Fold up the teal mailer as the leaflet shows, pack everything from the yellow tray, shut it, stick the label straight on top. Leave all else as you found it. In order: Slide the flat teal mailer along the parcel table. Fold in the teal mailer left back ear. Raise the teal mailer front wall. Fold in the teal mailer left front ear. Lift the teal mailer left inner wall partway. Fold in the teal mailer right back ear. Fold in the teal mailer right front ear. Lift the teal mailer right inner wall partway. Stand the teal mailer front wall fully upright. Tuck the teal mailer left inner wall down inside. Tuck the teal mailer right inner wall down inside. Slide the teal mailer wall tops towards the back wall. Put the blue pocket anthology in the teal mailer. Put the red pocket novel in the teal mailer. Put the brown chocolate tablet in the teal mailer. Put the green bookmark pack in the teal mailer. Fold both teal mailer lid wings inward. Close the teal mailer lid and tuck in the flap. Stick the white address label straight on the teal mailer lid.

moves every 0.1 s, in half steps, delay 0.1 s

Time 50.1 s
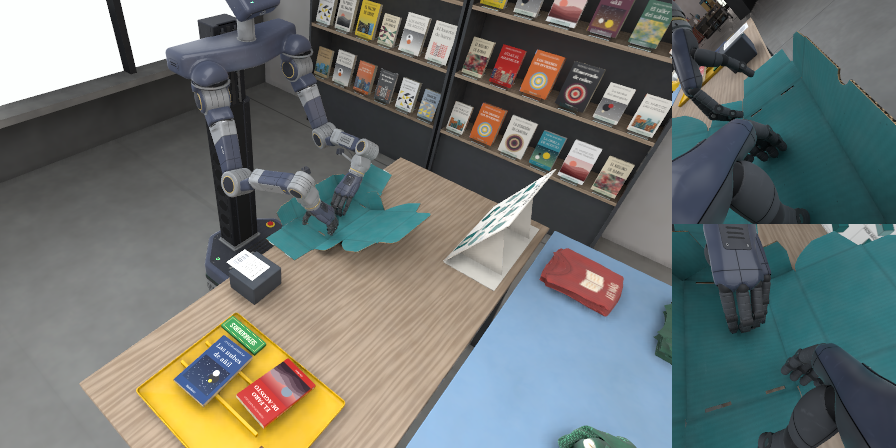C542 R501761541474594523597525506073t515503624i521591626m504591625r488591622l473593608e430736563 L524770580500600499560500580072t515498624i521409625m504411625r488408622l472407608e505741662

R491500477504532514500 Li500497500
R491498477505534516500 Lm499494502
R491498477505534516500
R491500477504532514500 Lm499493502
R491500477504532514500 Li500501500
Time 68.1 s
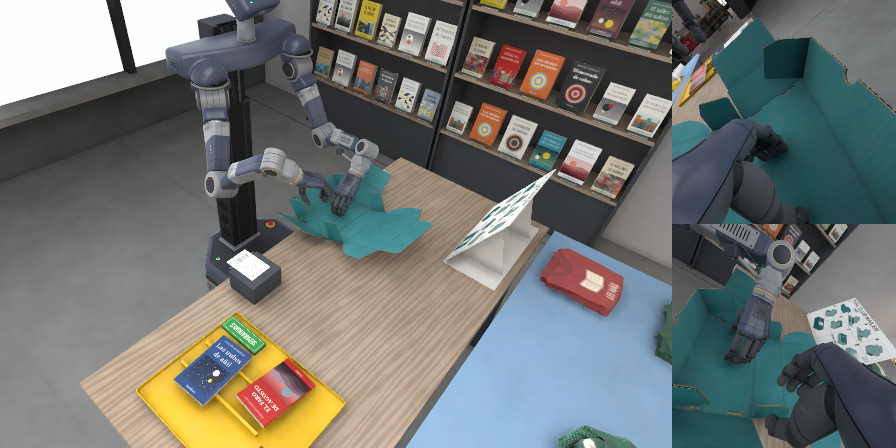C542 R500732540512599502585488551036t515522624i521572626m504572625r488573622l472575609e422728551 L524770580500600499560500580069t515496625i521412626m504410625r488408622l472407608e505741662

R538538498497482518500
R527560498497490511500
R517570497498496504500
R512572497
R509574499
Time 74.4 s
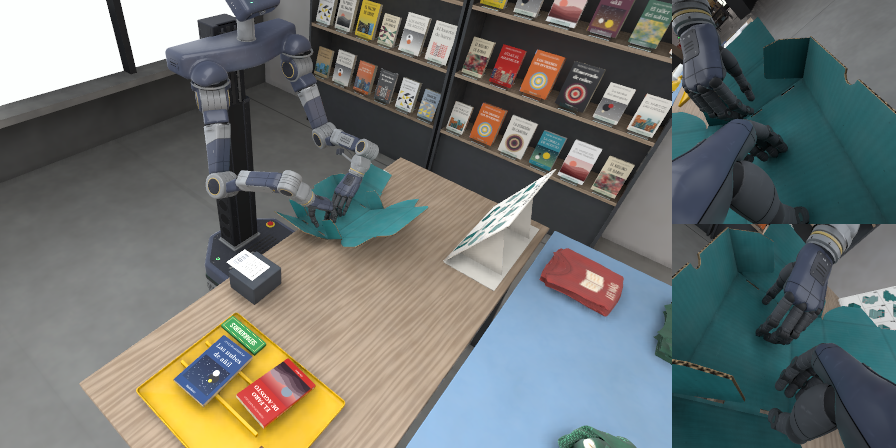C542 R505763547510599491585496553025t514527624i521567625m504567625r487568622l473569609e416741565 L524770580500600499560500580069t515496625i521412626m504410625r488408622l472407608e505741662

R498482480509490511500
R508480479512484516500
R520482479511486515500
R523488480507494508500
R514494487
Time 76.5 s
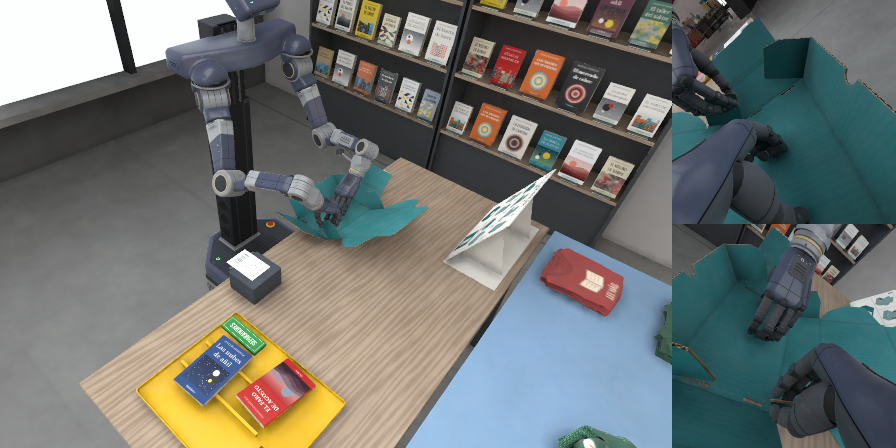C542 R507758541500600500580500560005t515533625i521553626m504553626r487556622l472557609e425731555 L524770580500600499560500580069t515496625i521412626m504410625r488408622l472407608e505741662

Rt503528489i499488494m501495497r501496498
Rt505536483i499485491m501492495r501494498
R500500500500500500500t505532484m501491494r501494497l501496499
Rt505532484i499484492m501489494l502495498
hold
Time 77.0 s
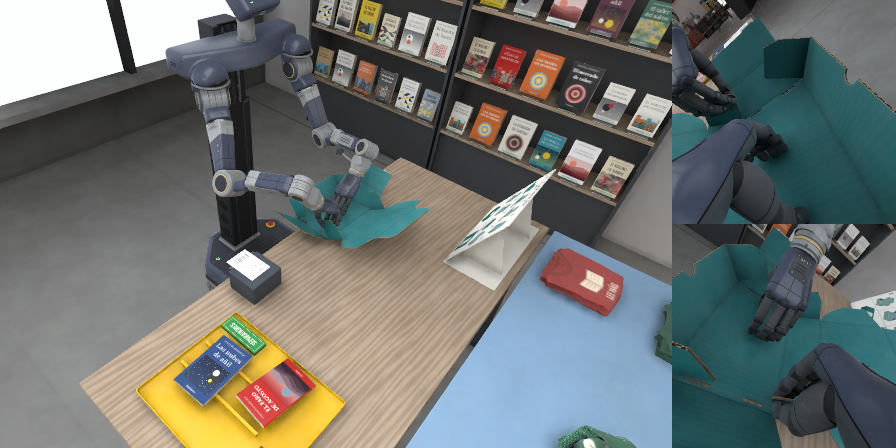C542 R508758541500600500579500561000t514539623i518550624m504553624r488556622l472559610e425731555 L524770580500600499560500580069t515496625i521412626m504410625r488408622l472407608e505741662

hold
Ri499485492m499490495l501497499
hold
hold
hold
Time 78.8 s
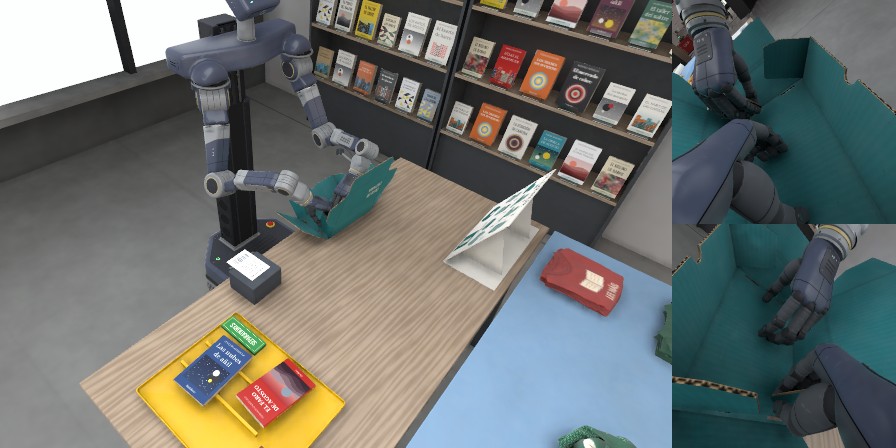C542 R505766550515598486588494547000t513540623i520551624m503553624r488555620l473557608e412745571 L524770580500600499560500580069t515496625i521412626m504410625r488408622l472407608e505741662

R499506503
hold
hold
Rl498499500
R497506499502500499500
R494514494502498499500
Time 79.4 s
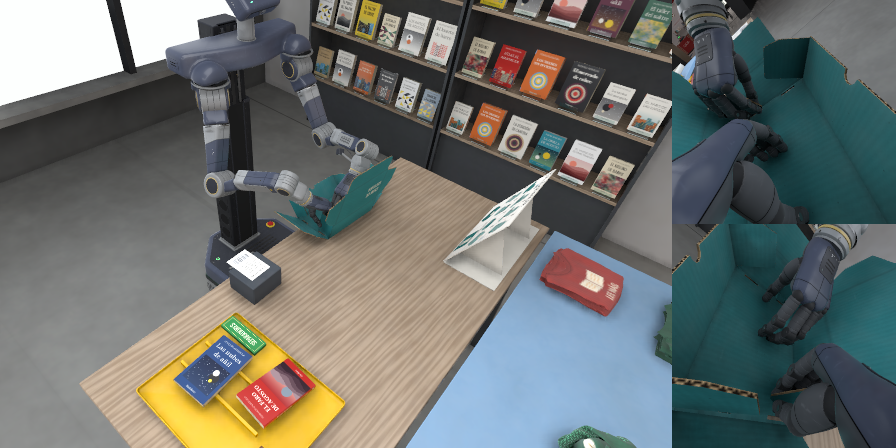C542 R505766549515598486588493547000t514540623i521551625m503553624r488555620l472557608e412745572 L524770580500600499560500580069t515496625i521412626m504410625r488408622l472407608e505741662

R492522491503498498500
R493530492m502490495r500499500l500497500
R496530493501500502500
R499520494
Rt504531484i498483492m500491496r500498499l501498500
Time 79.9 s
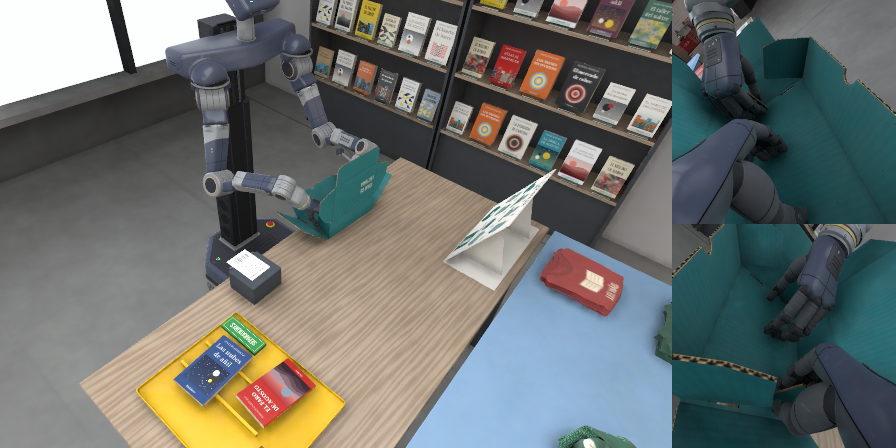C542 R504769549517598488587491549000t516540623i522551625m505553625r488555621l472556609e411746573 L524770580501600499559500580069t514495625i520411625m504410625r488408622l472407608e505741662

R499520494
hold
L499504503
L497466506
L493426509t501502500i501499500m500500501
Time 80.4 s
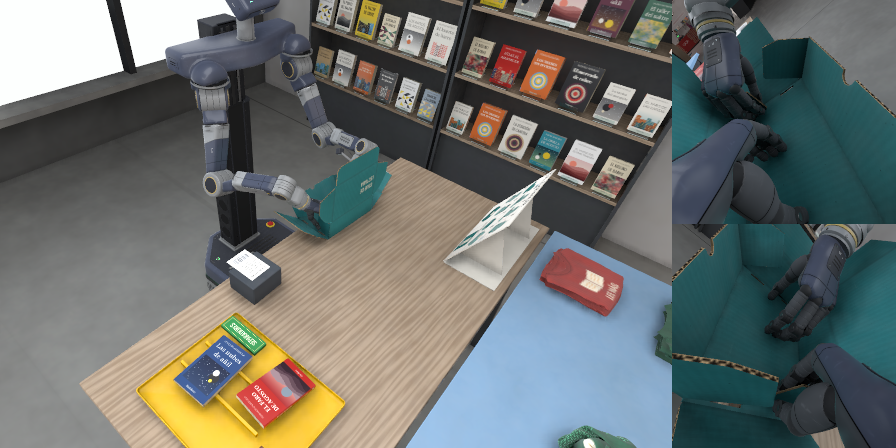C542 R504769549517598488587491549000t514540623i519551625m503553625r487555620l472556610e411746573 L523767581500600500560500580071t515496625i521410626m504410625r488408622l472407608e506741661

L492406514
L488406523
L485410530498500501500
L478420534494498506500
L465440532484496512500
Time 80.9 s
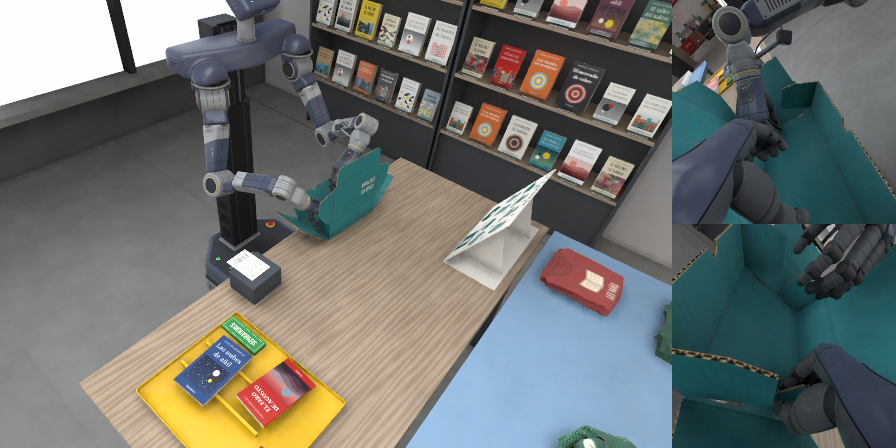C542 R504769549517598488587491549000t514540623i519551625m503553625r487555620l472556610e411746573 L520743588499600497559503581072t515497625i521410626m504410626r488408622l472407608e509738660

L456464524475496517500
L452484517472496519500
L454494513470494520500
L455498510469494518500
L455498510469494518500
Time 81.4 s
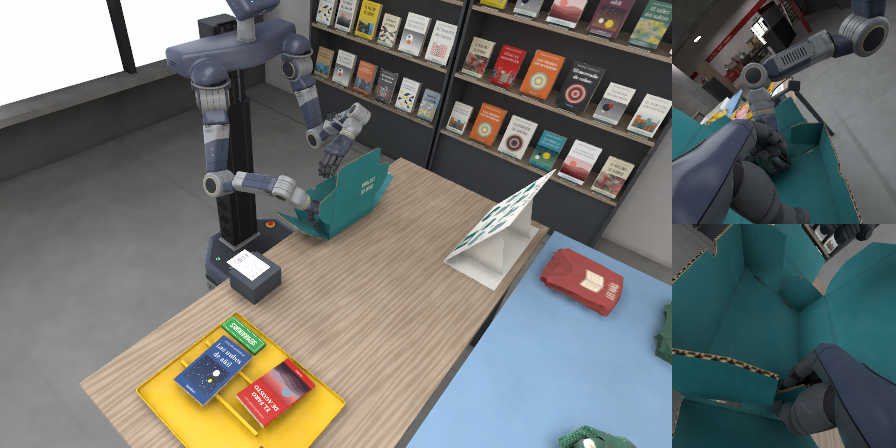C542 R504769549517598488587491549000t514540623i519551625m503553625r487555620l472556610e411746573 L506737592482593467551537578072t515497625i521410626m504410626r488408622l472407608e496747670

L455498510470494520500
L455500510470496520500
L455500510471496517500
L453500511471494517500
L453500511469494518500
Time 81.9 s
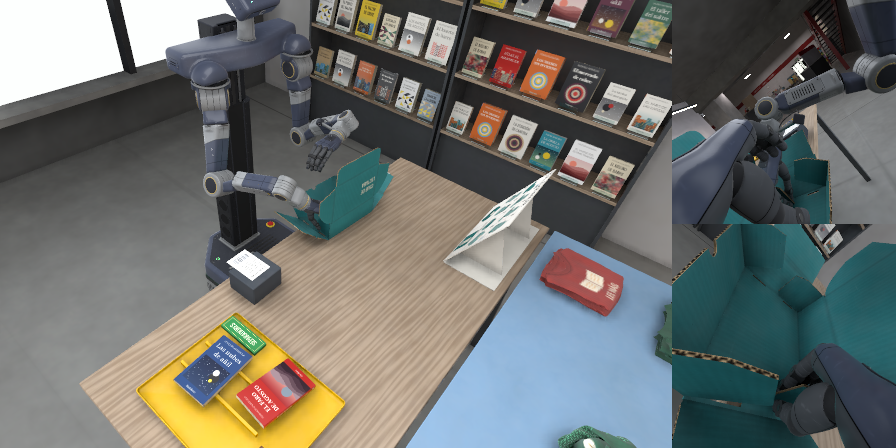C542 R504769549517598488587491549000t514540623i519551625m503553625r487555620l472556610e411746573 L494736594471578444540563567072t515497625i521410626m504410626r488408622l472407608e477753683

L454502508469494518500
L453504507470494520500
L454514501472494519500
L457538486476496514500
L463560468483498510500
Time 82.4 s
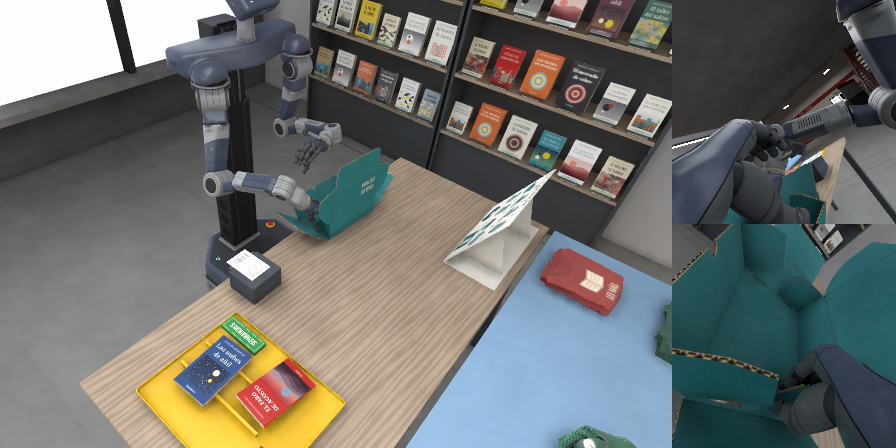C542 R504769549517598488587491549000t514540623i519551625m503553625r487555620l472556610e411746573 L481738594464554424524584548072t515497625i521410626m504410626r488408622l472407608e459751697

L475574457491498505500
L488576451
L497564451500500500500
L509540456
L522506462
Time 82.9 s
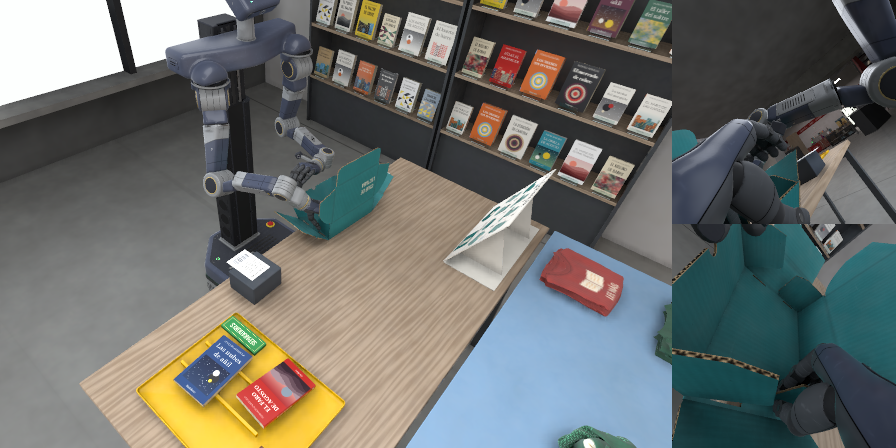C542 R504769549517598488587491549000t514540623i519551625m503553625r487555620l472556610e411746573 L478755582463550422522587545072t515497625i521410626m504410626r488408622l472407608e464752695

L530480468
L531468470
L531468470
L533476469
L530484473t499499500
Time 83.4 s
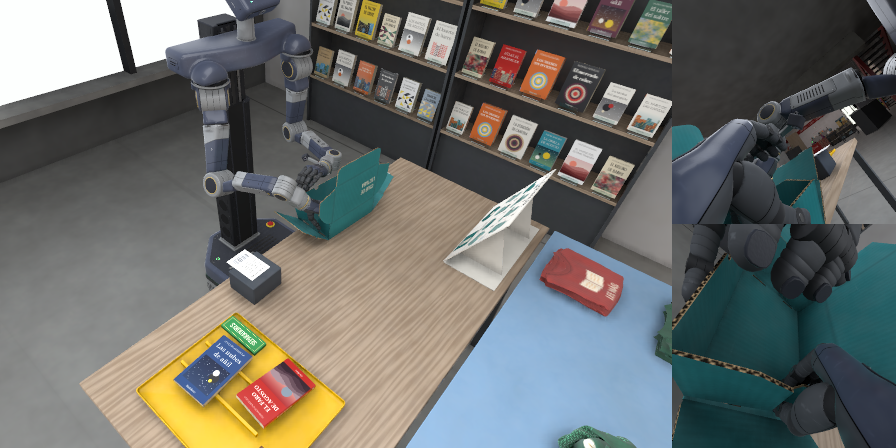C542 R504769549517598488587491549000t514540623i519551625m503553625r487555620l472556610e411746573 L487749573463550422522586545073t516498625i521410626m504410626r488408622l472407608e473753687

L517492485
hold
Lt496496500
Lt495496500
R497520499502498499500 Lt494495500
R495518499507488491500
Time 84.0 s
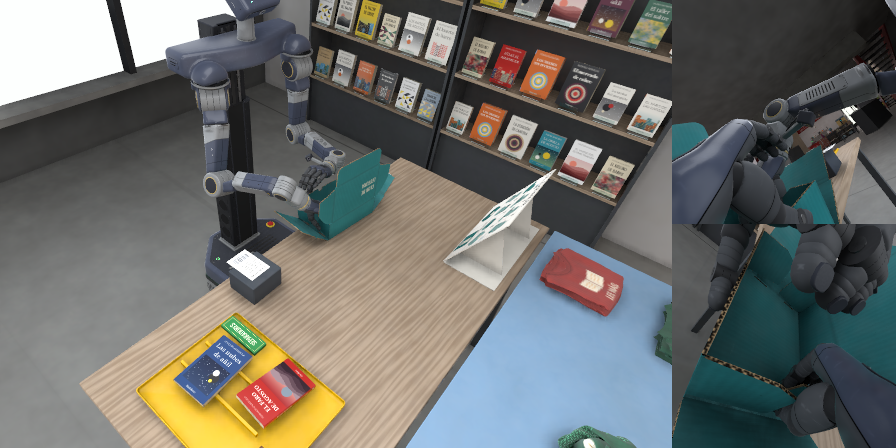C542 R504769548517598488587491549000t514540623i519551625m503553625r487555620l472556609e411746573 L489748572463550422521586546075t518500624i521410626m504410626r488408622l472407608e475753685

R495518499510480485500 Lt494494500
R495518499509476481500
R495518499509476481500 Lt495494500
R496518500511476480500 L502498499
R497518502511476480500
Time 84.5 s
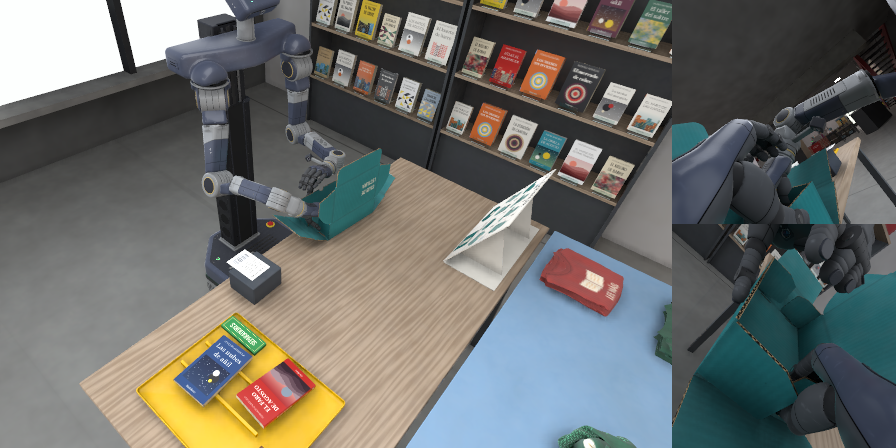C542 R504769548533594501573474563000t515543622i518554626m503553625r487555620l472555609e410745571 L489748571463550422522586546073t514497624i521410626m504410626r488408622l472407608e475753685

R497518502512478477500
R498518504515482475500 Lt498498500
R498518504517486474500
R497520506513490474500 Lt499501500
R499520510499494475500i501478490l500499500 L503502501t499502500
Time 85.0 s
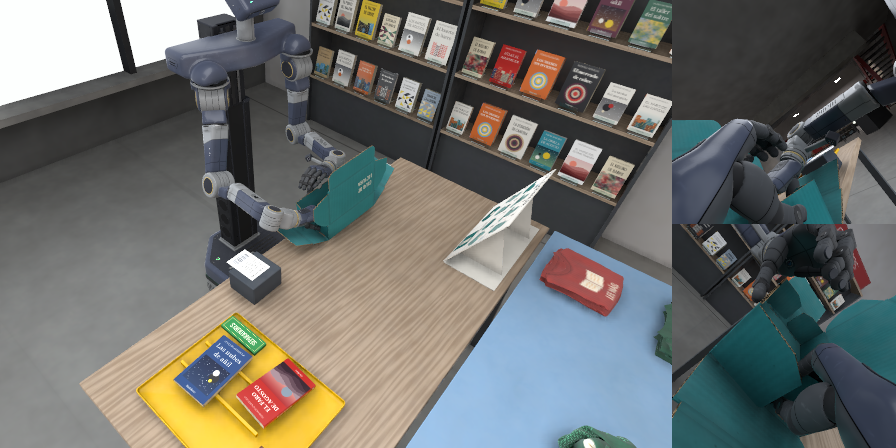C542 R503769547552584517555452568000t515544621i518556626m503553625r487554620l473554609e411745571 L489747571463550422522586545068t513493625i521410626m504410626r488408622l472407608e475753685

R498520513486494476500 L502502499t499503500
R499520514481494476500 L503500498
R500520516480496477500 Lt500503500
R501520518478500483500 L503500501t500502499
R501520518477504488500 L502500499t500502499
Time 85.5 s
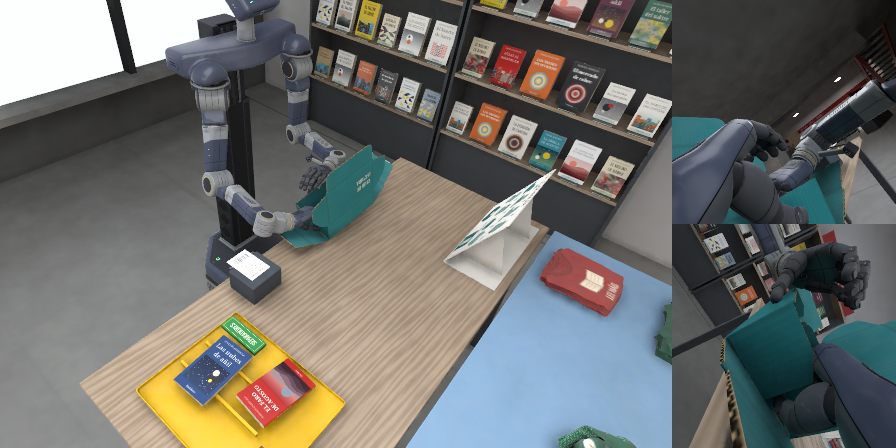C542 R503769547568573506544453576000t516544621i521557626m503553626r487554620l471555610e408748578 L489748571463550422522586546072t514497625i521410626m504410626r488408622l472407608e476753684

R501522518473508493500 L503500498
R502524520469510495500
R503528521471512498500 L502498499
R506530522473516502500 L503498498t496497500
R506528518475518505500l502497499 L503500498
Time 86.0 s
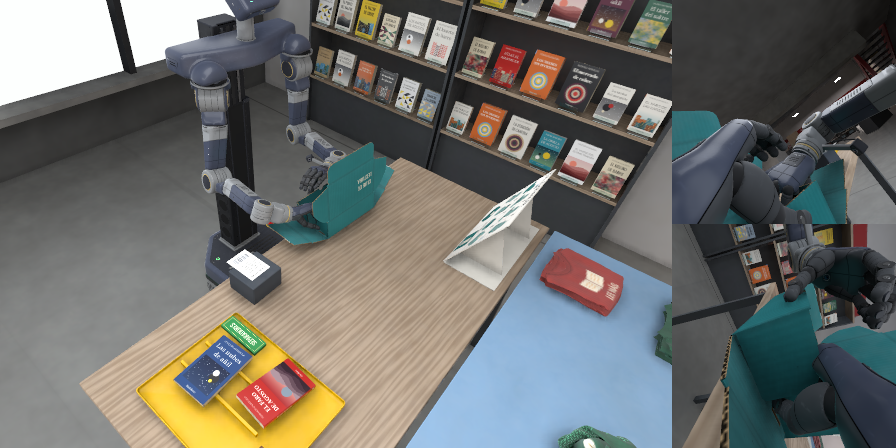C542 R503768548567573484552470580000t517543622i521555626m503553626r487554620l471555610e406751587 L490748571463550422522586546074t515499624i521410626m504410626r488408622l472407608e476753684

R505526516476520507500 L501500497
R504526514479520508500 L501500497t499498501
R504524514480518505500
hold
L502500499
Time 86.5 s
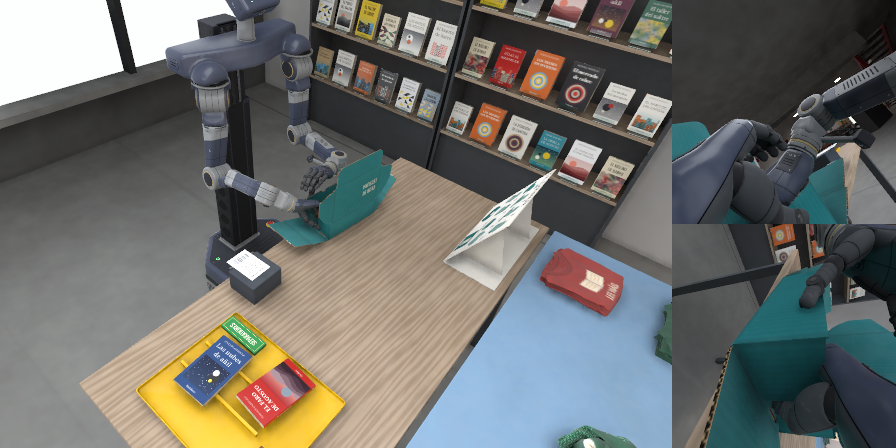C542 R503769548554575461568488573000t516542622i521554626m503553626r487554620l472553609e405752594 L490748570463550422522586545073t514497625i521410626m504410626r488408622l472407608e477753683

Lt500499500
hold
L499498514t500494500i500506500m500506500r500506500l501506501
L494494550t500489500i500511500m500512500r500511500l501512501
L500492579500496500500t500489500i500511500m500512500r500511500l500512501
